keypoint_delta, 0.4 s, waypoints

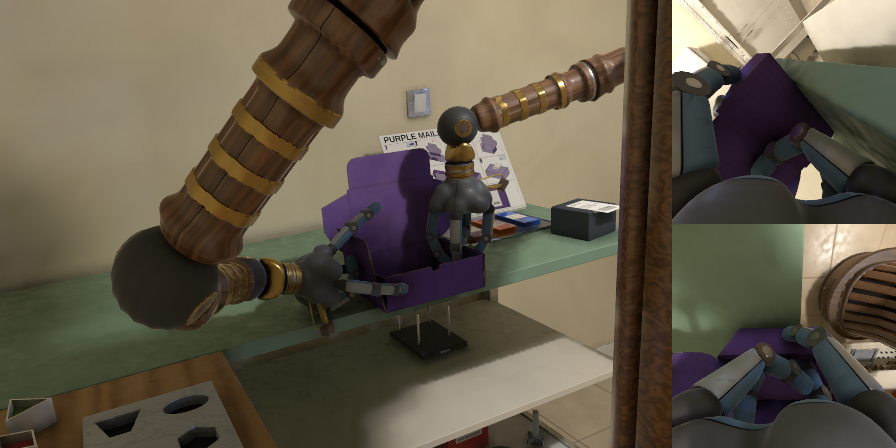R 242 402 1160, 1 100 1, -39 2 -92, 0, tips 0 35 122, 13 -2 180, -2 35 182, -35 3 181. L 42 406 1083, 84 25 48, -19 96 -18, 89, tips 0 -37 111, 87 0 179, 2 -145 157, -84 -5 179. Base. Camera 1299, -2 25 97, 100 9 0

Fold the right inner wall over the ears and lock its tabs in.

R509502505486501494486499494t500500500i483511490m503492497r513495496 L500500500500497502499505500t500500500i501500500m496503502r502500500 B500500500
